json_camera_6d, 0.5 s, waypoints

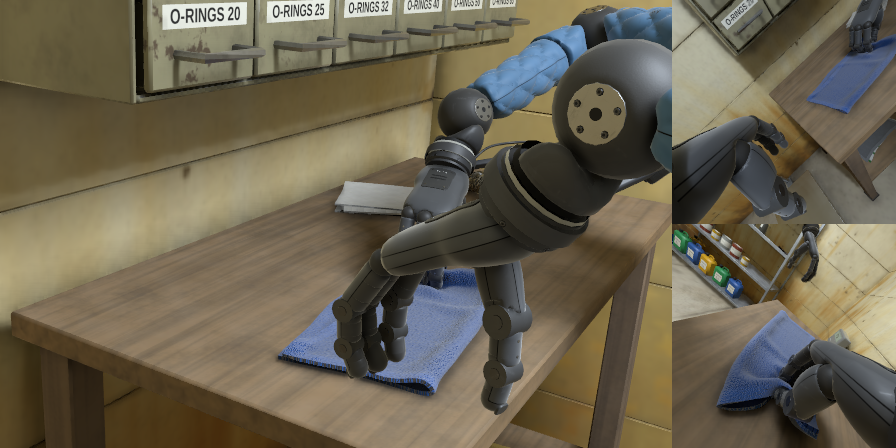R 122 64 1046, -10 97 21, -41 15 -90, 1, tips 18 43 120, 25 60 123, 6 60 123, -14 59 120. L 69 97 569, -5 95 30, 77 23 -59, 70, tips 17 -3 123, 27 -90 125, 6 -90 125, -16 -90 121. Camera 1222, 5 -95 -31
{"right": {"position": [0.122, 0.064, 1.046], "rotation": [0.905, 0.179, -0.386, -0.413, 0.150, -0.898], "gripper": 0.001, "thumb": [0.018, 0.043, 0.120], "index": [0.025, 0.060, 0.123], "middle": [0.006, 0.060, 0.123], "ring": [-0.014, 0.059, 0.120]}, "left": {"position": [0.069, 0.097, 0.569], "rotation": [0.634, -0.202, 0.746, 0.771, 0.233, -0.592], "gripper": 0.070, "thumb": [0.017, -0.003, 0.123], "index": [0.027, -0.090, 0.125], "middle": [0.006, -0.090, 0.125], "ring": [-0.016, -0.090, 0.121]}}

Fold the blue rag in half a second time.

{"right": {"position": [0.114, 0.048, 1.018], "rotation": [0.905, 0.175, -0.388, -0.419, 0.212, -0.883], "gripper": 0.000, "thumb": [0.020, 0.060, 0.112], "index": [0.024, 0.046, 0.119], "middle": [0.006, 0.053, 0.121], "ring": [-0.014, 0.057, 0.120]}, "left": {"position": [0.069, 0.097, 0.569], "rotation": [0.634, -0.202, 0.746, 0.771, 0.233, -0.592], "gripper": 0.070, "thumb": [0.017, -0.003, 0.123], "index": [0.027, -0.090, 0.125], "middle": [0.006, -0.090, 0.125], "ring": [-0.016, -0.090, 0.121]}}
